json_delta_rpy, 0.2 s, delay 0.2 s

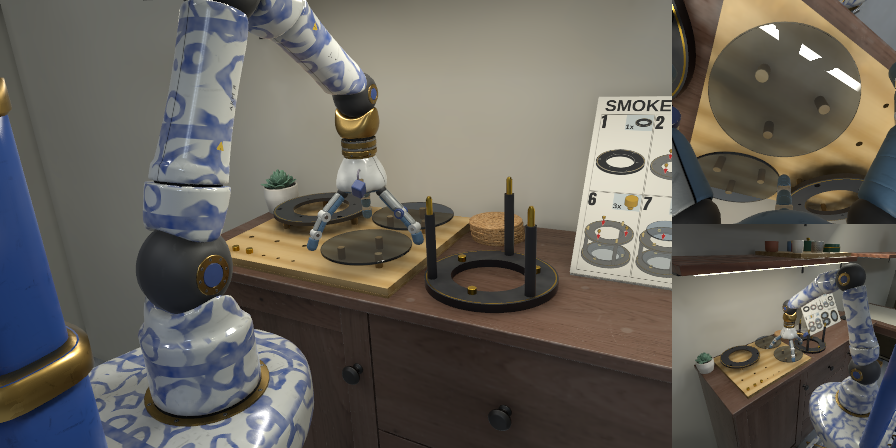R 461 3 60, 0 1 -100, 0 100 1, 142, tips 0 -103 132, 89 51 134, -89 51 134. Base. Camera -363 -544 431, 76 56 -33, 57 -82 -9

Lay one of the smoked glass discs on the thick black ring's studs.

{"arm": {"position": {"x": 0.1, "y": 0.0, "z": -5.1}, "thumb": {"thumb_x": 0.0, "thumb_y": 4.5, "thumb_z": 4.1}, "index": {"index_x": -6.3, "index_y": -4.2, "index_z": 6.3}, "middle": {"middle_x": 6.3, "middle_y": -4.2, "middle_z": 6.3}}}
